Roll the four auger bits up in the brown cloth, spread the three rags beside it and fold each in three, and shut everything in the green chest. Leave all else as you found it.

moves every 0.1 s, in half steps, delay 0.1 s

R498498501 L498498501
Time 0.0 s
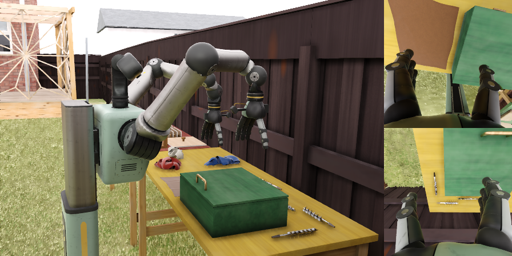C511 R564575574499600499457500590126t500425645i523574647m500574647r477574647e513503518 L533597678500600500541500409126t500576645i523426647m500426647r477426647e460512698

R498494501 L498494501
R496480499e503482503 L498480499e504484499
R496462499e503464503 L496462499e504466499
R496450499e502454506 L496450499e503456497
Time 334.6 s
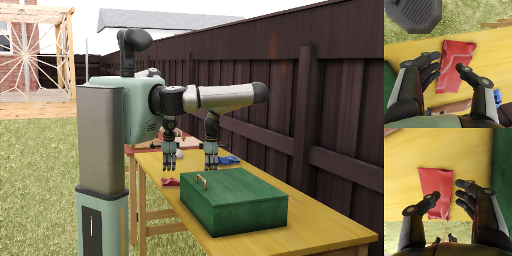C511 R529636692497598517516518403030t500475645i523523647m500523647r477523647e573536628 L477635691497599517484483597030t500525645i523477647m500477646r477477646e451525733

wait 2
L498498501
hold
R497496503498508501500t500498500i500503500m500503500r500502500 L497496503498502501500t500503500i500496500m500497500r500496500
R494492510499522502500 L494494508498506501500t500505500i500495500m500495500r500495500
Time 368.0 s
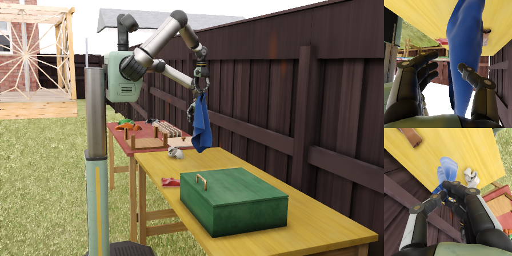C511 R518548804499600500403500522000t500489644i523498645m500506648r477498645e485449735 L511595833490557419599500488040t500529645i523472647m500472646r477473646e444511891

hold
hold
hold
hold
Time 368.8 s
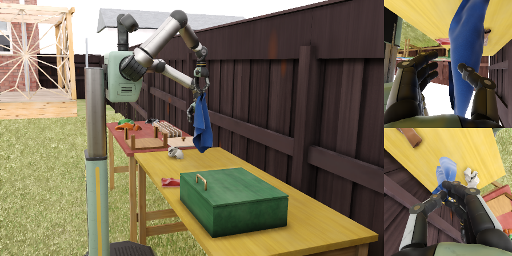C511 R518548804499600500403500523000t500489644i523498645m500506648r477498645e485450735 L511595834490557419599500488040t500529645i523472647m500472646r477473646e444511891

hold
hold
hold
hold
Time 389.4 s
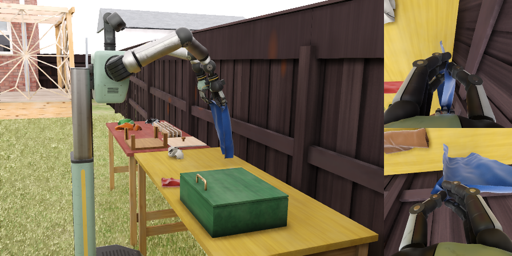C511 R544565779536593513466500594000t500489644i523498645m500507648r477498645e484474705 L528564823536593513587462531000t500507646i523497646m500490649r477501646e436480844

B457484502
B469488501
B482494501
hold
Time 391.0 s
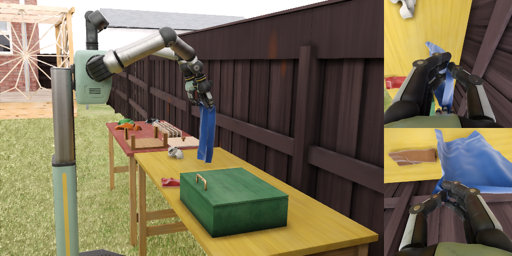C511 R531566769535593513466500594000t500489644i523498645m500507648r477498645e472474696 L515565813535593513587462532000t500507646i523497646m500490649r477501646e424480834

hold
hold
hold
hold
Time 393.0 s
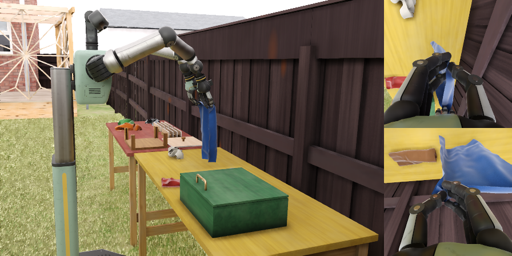C511 R531565769535593513466500594000t500489644i523498645m500507648r477498645e472474696 L515565812535593513587462532000t500507646i523497646m500490649r477501646e424480834

hold
hold
hold
hold
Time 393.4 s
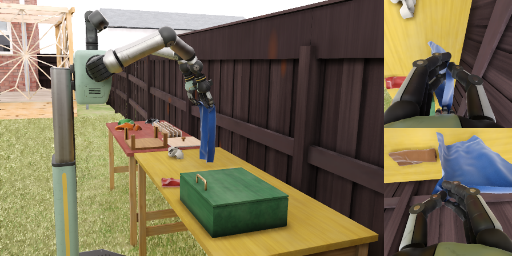C511 R531565769535593513466500594000t500489644i523498645m500507648r477498645e472474696 L515565812535593513587462532000t500507646i523497646m500490649r477501646e424480834

hold
hold
hold
hold
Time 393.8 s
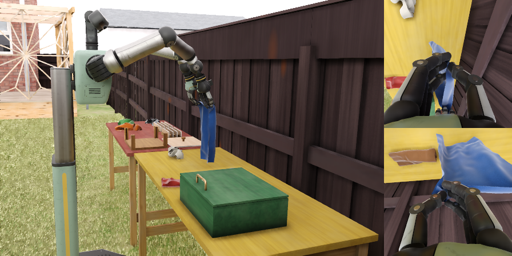C511 R531565769535593513466500594000t500489644i523498645m500507648r477498645e472474696 L515565812535593513587462532000t500507646i523497646m500490649r477501646e424480834

hold
hold
hold
hold
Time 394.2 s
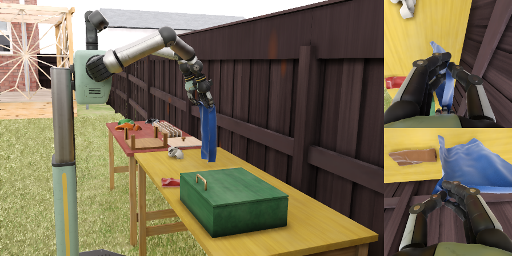C511 R531565769535593513466500594000t500489644i523498645m500507648r477498645e472474696 L515565812535593513587462532000t500507646i523497646m500490649r477501646e424480834

hold
hold
hold
hold
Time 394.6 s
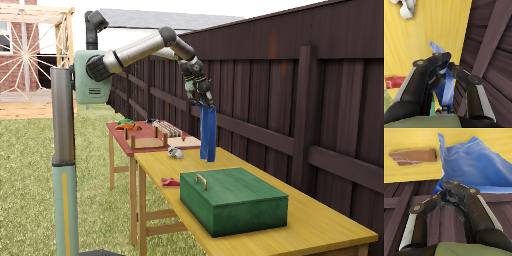C511 R531565769535593513466500594000t500489644i523498645m500507648r477498645e472474696 L515565812535593513587462532000t500507646i523497646m500490649r477501646e424480834

hold
hold
hold
hold
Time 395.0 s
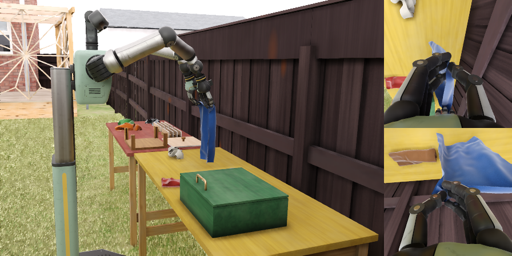C511 R531565769535593513466500594000t500489644i523498645m500507648r477498645e472474696 L515565812535593513587462532000t500507646i523497646m500490649r477501646e424480834

hold
hold
hold
hold
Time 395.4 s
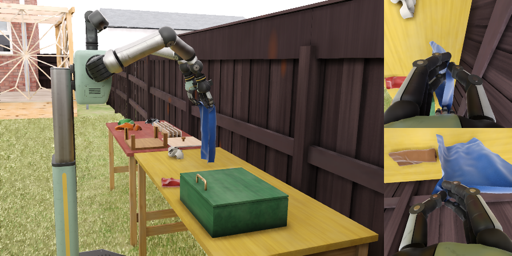C511 R531565769535593513466500594000t500489644i523498645m500507648r477498645e472474696 L515565812535593513587462532000t500507646i523497646m500490649r477501646e424480834

hold
hold
hold
hold
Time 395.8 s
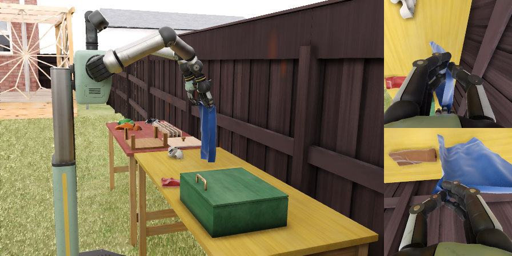C511 R531565769535593513466500594000t500489644i523498645m500507648r477498645e472474696 L515565812535593513587462532000t500507646i523497646m500490649r477501646e424480834

hold
hold
R505504503 L505504503
R510510508 L512510507
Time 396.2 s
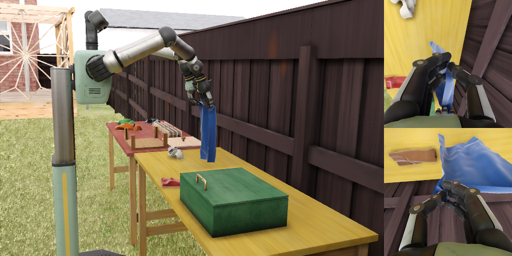C511 R531566770535593513466500594000t500489644i523498645m500507648r477498645e472475697 L516565813535593513587462532000t500507646i523497646m500490649r477501646e424480834

R515514511 L515514511
R517516510 L515514511
R515514511 L513514511
R513512511 L513514511
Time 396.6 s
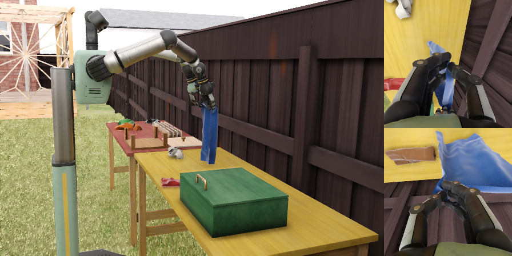C511 R536569772535593513466500594000t500489644i523498645m500507648r477498645e473478701 L520569815535593513587463532000t500507646i523497646m500490649r477501646e426483833

R513512511e507532521 L513514509
R513512511e509536518 L513514509
R515514509 L515514509
R512514507500498500500 L512514507
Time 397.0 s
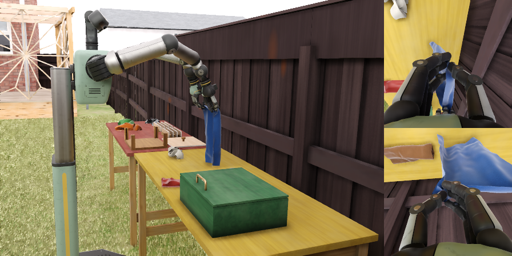C511 R539572775535593513466500594000t500489644i523498645m500507648r477498645e475484705 L523573817535593513587463532000t500507646i523497646m500490649r477501646e428486831

R491522498 L491522498500500500500
R470528489499500502500 L468528490
R459532484499500504500 L457532484500500500500
R459532484499500504500 L457530484
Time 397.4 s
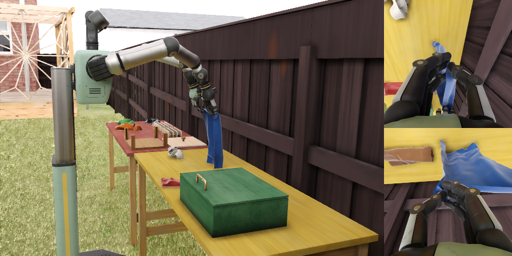C511 R535578774533594512465500594000t500489644i523498645m500507648r477498645e476486703 L519579816535593513587463532000t500507646i523497646m500490649r477501646e427489834

R461534483499500504500 L459532484499500502500
R461534485499500504500 L461534485
R461534485499500504500 L461536485
R463534485499500504500 L461534485
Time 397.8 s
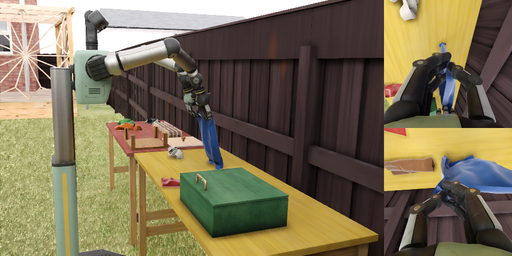C511 R527586771530595512465499594000t500489644i523498645m500507648r477498645e477488699 L511586813534593512587464532000t500507646i523497646m500490649r477501646e426491838

R461534483499500504500e504510499 L459532484501500502500
R461532483497500505500e503510495 L459532486
R461530485499500504500e505516497 L461532485
R461534485499500504500 L461534485499500502500
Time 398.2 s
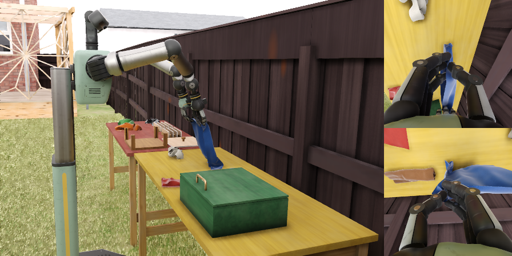C511 R519594768527596511465499594000t500489644i523498645m500507648r477498645e478490696 L503594810533593513588464532000t500507646i523497646m500490649r477501646e425494841

R463534485499500504500 L461532485
R463534485498500507500 L461534485e501514504
R461534485 L461534485e502514501
R461534483499500504500 L461532485
